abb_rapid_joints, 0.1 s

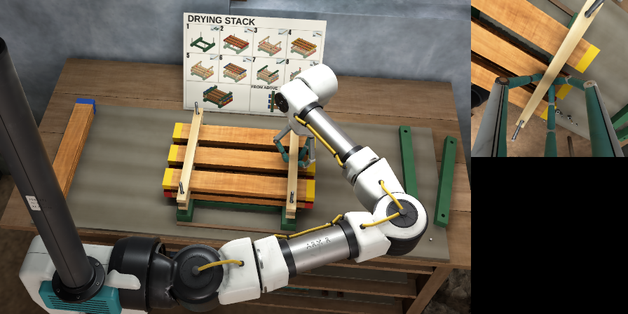R joints 107 74 -96 115 98 -90 131, 519 -386 121, 0 8 -100, 0 -100 -8, 20, tips 0 -24 200, 8 10 197, -7 10 198. Torso joints 283. Base. Camera -348 -327 1302, 59 7 -81, 10 -99 -1
MoveAbsJ [106.7,73.7,-95.9,114.9,98.0,-90.4,131.2], vmax, fine, tool0;
g_MoveTo 19.9;
Set_thumb [0.0,-23.6,200.1];
Set_index [7.8,10.2,197.5];
Set_middle [-7.3,10.1,198.0];
Set_torso [283.4];
Set_base [0.0,0.0,0.0];

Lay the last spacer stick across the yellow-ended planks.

MoveAbsJ [107.1,73.7,-95.6,114.9,98.4,-90.9,131.4], vmax, fine, tool0;
g_MoveTo 22.7;
Set_thumb [0.0,-25.1,200.0];
Set_index [10.3,11.1,197.3];
Set_middle [-9.8,11.0,197.8];
